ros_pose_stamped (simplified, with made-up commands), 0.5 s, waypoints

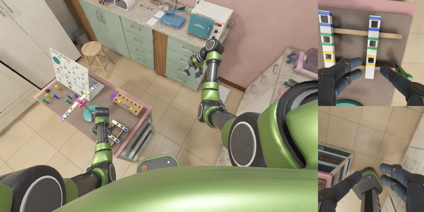R 616 -364 308, 0 -4 -100, -38 -92 4, 30, tips 0 -24 145, 12 23 147, -12 23 147. L 406 295 91, 0 0 -100, -71 70 0, 31, tips 0 24 145, 12 -24 146, -12 -23 146. Base. Camera 95 -14 1021, 43 -10 -90, -22 -98 0
right_pose: {position: {x: 0.6162, y: -0.3644, z: 0.3079}, orientation: {x: 0.981, y: -0.194, z: 0.003, w: 0.022}}
right_gripper: {position: 0.0301}
right_thumb: {thumb_x: 0.0000, thumb_y: -0.0239, thumb_z: 0.1450}
right_index: {index_x: 0.0115, index_y: 0.0233, index_z: 0.1465}
right_middle: {middle_x: -0.0115, middle_y: 0.0233, middle_z: 0.1465}
left_pose: {position: {x: 0.4059, y: 0.2954, z: 0.0915}, orientation: {x: -0.385, y: 0.923, z: 0.001, w: 0.000}}
left_gripper: {position: 0.0306}
left_thumb: {thumb_x: 0.0000, thumb_y: 0.0244, thumb_z: 0.1448}
left_index: {index_x: 0.0115, index_y: -0.0235, index_z: 0.1463}
left_middle: {middle_x: -0.0115, middle_y: -0.0229, middle_z: 0.1462}
base: {forward: 0.0000, left: 0.0000, turn_left: 0.000}

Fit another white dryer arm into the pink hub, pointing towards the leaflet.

right_pose: {position: {x: 0.6160, y: -0.3645, z: 0.3081}, orientation: {x: 0.981, y: -0.194, z: 0.004, w: 0.023}}
right_gripper: {position: 0.0303}
right_index: {index_x: 0.0115, index_y: 0.0230, index_z: 0.1464}
right_middle: {middle_x: -0.0115, middle_y: 0.0229, middle_z: 0.1464}
left_pose: {position: {x: 0.4063, y: 0.2964, z: 0.0505}, orientation: {x: -0.393, y: 0.919, z: 0.001, w: -0.001}}
left_gripper: {position: 0.0303}
left_thumb: {thumb_x: 0.0000, thumb_y: 0.0230, thumb_z: 0.1448}
left_index: {index_x: 0.0115, index_y: -0.0216, index_z: 0.1463}
left_middle: {middle_x: -0.0115, middle_y: -0.0214, middle_z: 0.1461}
base: {forward: 0.0001, left: -0.0001, turn_left: 0.000}
